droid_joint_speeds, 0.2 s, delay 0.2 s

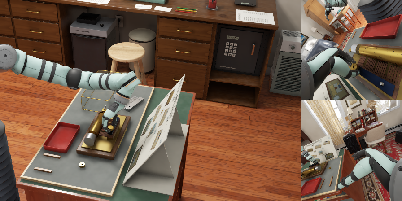R joints 14 54 2 136 -120 62 -125, 412 -135 1013, -5 91 -41, 99 1 -11, 81, tips 13 -10 103, 18 89 104, 3 90 105. L joints 48 52 -3 68 141 -141 -27, 519 398 901, 0 0 -100, 5 100 0, 20, tips 13 -23 105, 18 -55 105, 4 -56 105. Torso joints 208. Base. Camera 1328 -485 1894, -46 67 -58, 81 59 4

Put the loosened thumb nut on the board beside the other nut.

[0.00, 0.00, 0.00, 0.01, -0.01, 0.00, 0.01, 0.00, 0.000, 0.000, 0.000, 0.000, 0.000, 0.000, 0.000, 0.000, 0.000, -0.42, -0.04, 0.43, 0.56, -0.74, 0.78, 0.45, 0.78, 0.000, 0.000, 0.000, 0.000, -0.023, 0.002, 0.000, 0.016, -0.004, 0.000, 0.000, 0.000, 0.00]
